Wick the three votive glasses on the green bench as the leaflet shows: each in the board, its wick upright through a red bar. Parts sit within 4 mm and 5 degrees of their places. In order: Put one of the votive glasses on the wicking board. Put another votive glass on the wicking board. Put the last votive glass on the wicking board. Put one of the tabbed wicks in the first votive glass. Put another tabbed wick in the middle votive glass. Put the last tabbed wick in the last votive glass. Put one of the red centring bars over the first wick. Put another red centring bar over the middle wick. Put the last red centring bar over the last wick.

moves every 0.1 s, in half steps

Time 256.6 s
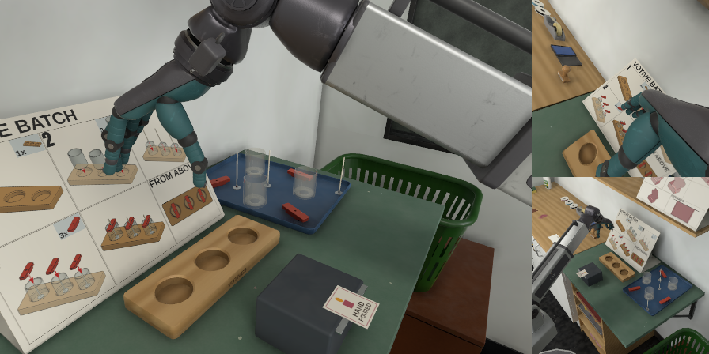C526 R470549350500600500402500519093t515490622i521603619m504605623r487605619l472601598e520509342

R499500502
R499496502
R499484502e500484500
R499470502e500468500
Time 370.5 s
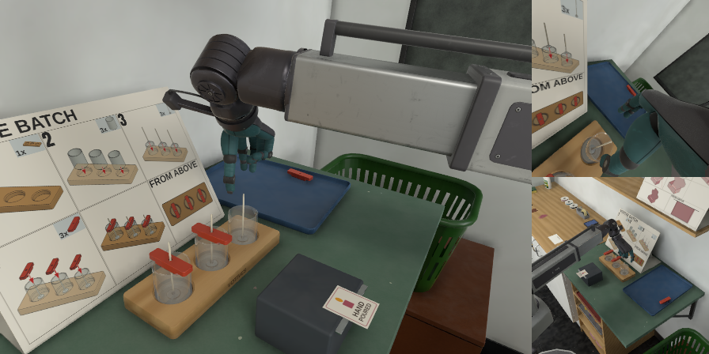C526 R495572400500600499526501596080t515500622i524594622m506594623r492532578l482532570e512523361

R549500597503464500500t500495500m500506500
R548500596503462500500t500498500
R547502593502462501500
R546502592502462501500
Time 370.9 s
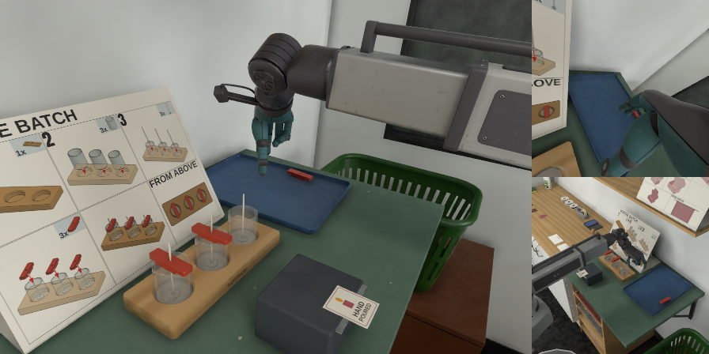C526 R505572421500600500499500600087t515496622i524598621m506599623r492532578l482532570e528524377

R544502591500462500500
R544500591500462500500
R544500591502462501500
R546502592502464501500
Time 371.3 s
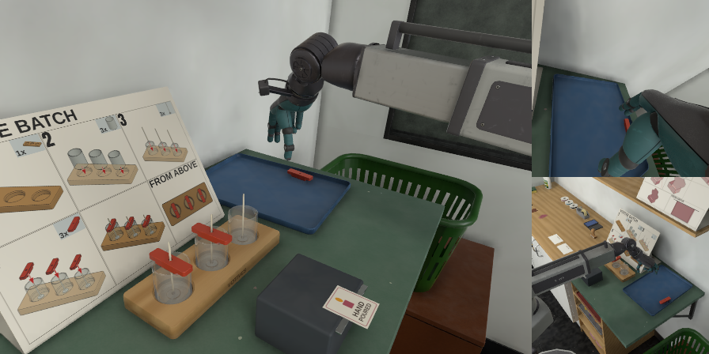C526 R515572440500600500471500596087t515496622i524598621m506599623r492532578l482532570e543524395

R546502592502464501500
R546502592500462500500
R546504592500462500500
R544512591500462503500
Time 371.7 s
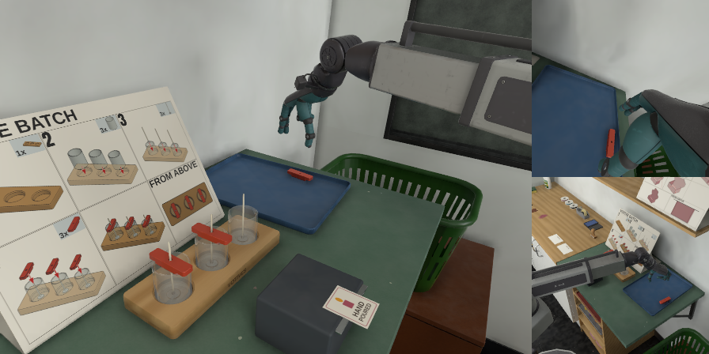C526 R525573460500600500445500584087t515496622i524598621m506599623r492532578l482532570e556524416

R537534578502462501500
R530554560500464500500
R518572536500468500500
R507578518502474501500
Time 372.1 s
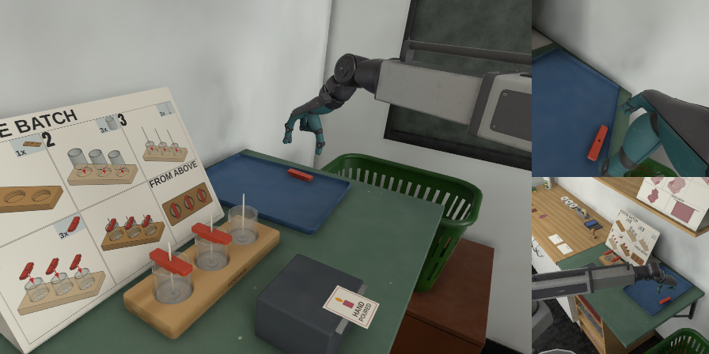C526 R531586471500600500426500567087t515496622i524598621m506599623r492532578l482532570e565533433

R501562506502484501500
R500540500500492500500
R498518499500496500500
R498506499
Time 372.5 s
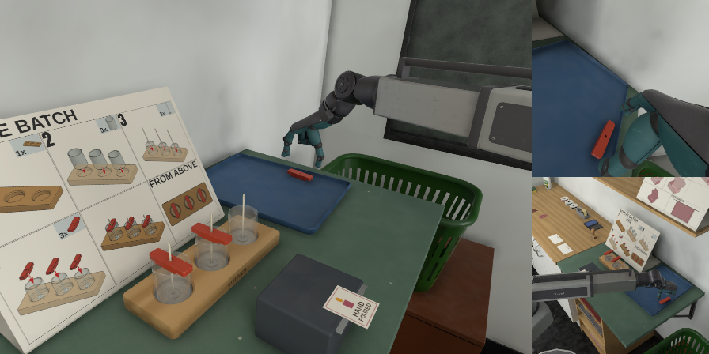C526 R531593472500600500422499562087t515496622i524598621m506599623r492532578l482532570e567541435

hold
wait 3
R497500498
hold
R497500498
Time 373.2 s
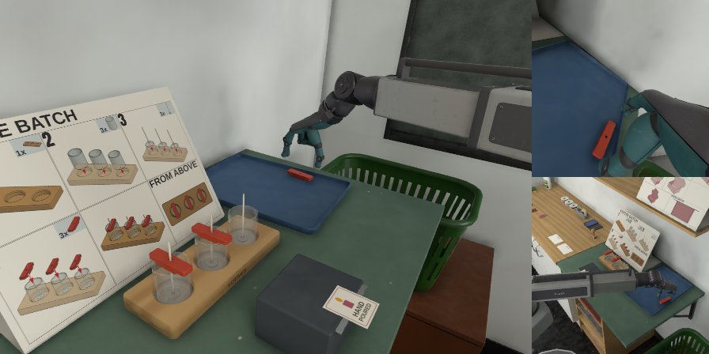C526 R531593472499600500422499562087t515496622i524598621m506599623r492532578l482532570e567541435

hold
hold
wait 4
R498510499
R500524500
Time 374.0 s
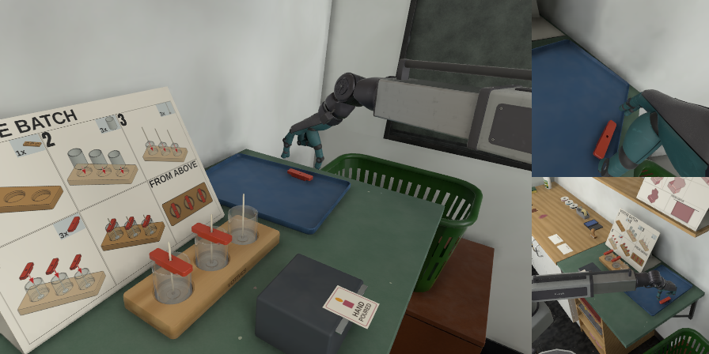C526 R531594471499600500422499562087t515496622i524598621m506599623r492532578l482532570e567542435

R500536500
R500542500
R498538499500500497500
R497528500
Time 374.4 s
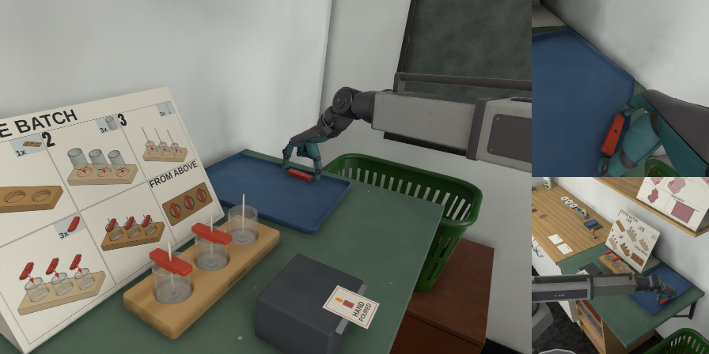C526 R531603471501600500422500562087t515496622i524598621m506599623r492532578l482532570e567549435

R497516500500500500500
hold
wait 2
Rt500502500i500497501m500497500
Rt500504500i500495501m500496500
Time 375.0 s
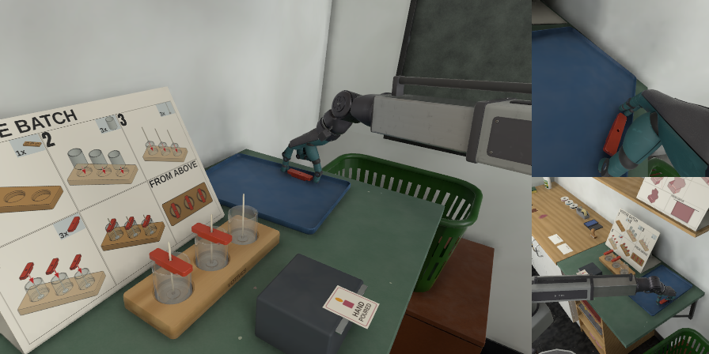C526 R531604472500600500422500562086t515497622i524598621m506598623r492532578l482532570e566550435

Rm500496500
Rt500504500i500497501m500496500
Rt500504500i500497501m500496500
Rt500504500i500494501m500496500
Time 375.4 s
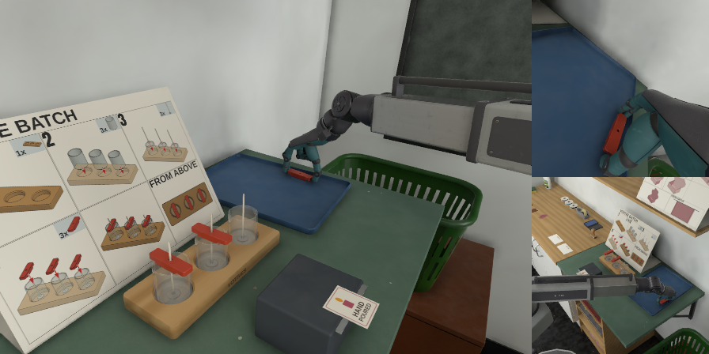C526 R531604472500600500422500562076t515502622i524592622m506593623r492532578l482532570e566550435

Rt500504500i500496501m500496500
Rt500504500i500495501m500495500
Rt500499500i500499500m500495500
Rt500502500i500499500m500499500
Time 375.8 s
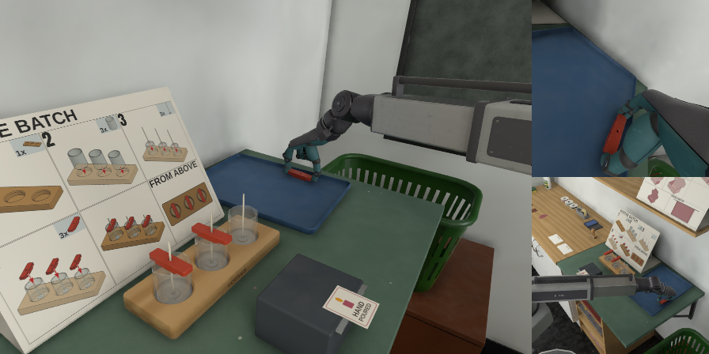C526 R531604472500600500422500562071t515502622i524589623m506589623r492532578l482532570e566550435

Rt500509500i500497500m500498499r500499497l501500498
Rt501516500i499494501m500495500r500499496l502499496
Rt501516499i499492501m500493499r500499496
Rt501517499i499490501m500490499r500499496l502499496
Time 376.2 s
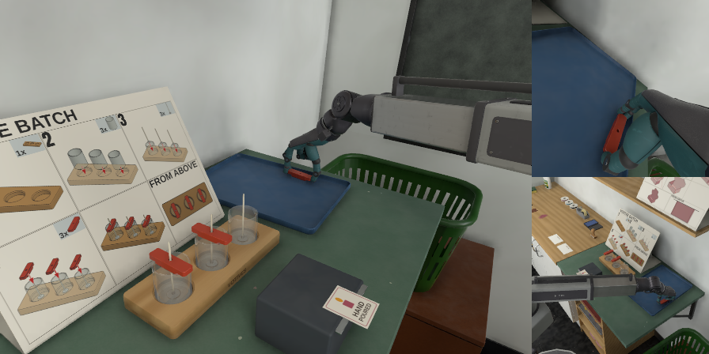C526 R531604472500600500422500562069t515505622i524589623m506589623r492531575l483531567e566550435

Rt500516499r500499496l501499496
Rr500499496l501499496
Rr500499496l501499496
R498494499r500499496l501500497
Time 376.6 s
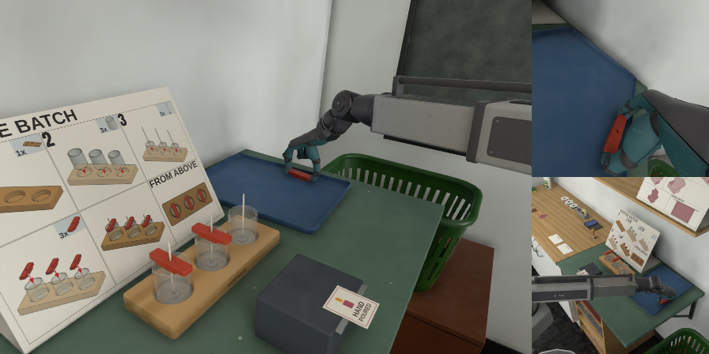C526 R531604472500600500422500562069t515505622i524588623m506588623r492529571l484530562e566550435

R498484499r500499496l501500498
R498472499t501517499r500499496l500501498
R496462495500498500500
R490448480r500500496l500501499
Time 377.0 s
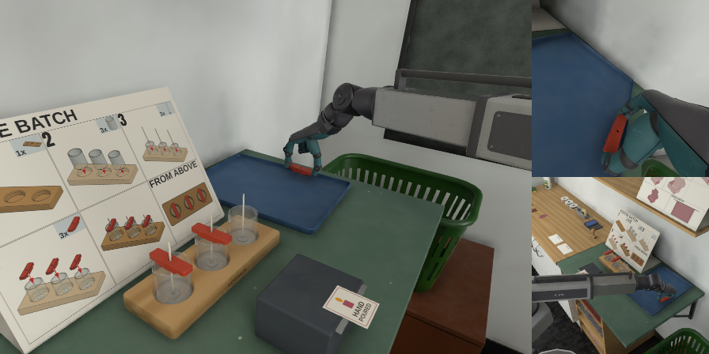C526 R531598471500600500421500562069t515505622i524588623m506588623r492528567l483530558e567546435

R480434457500498500500
R468430436500496500500
R460440417
R456454406498496499500r500500497l500500499
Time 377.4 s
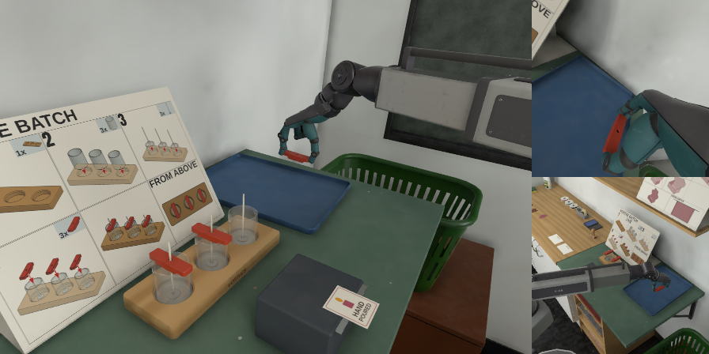C526 R525585458500600500420500560069t515505622i524588623m506588623r492529565l483531557e563534423

R454464402
R452470401500496500500
R450476400500496500500
R450478400
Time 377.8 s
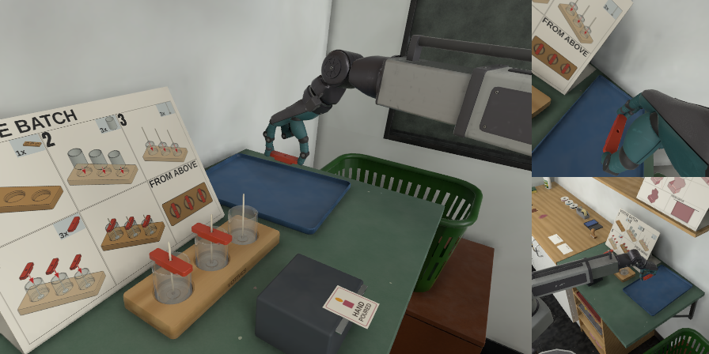C526 R515578437500600501419500558069t515505622i524588623m506588623r492528564l483531556e556528404

R452480398497496500500
R452480398
R452480401500496500500
R452480404
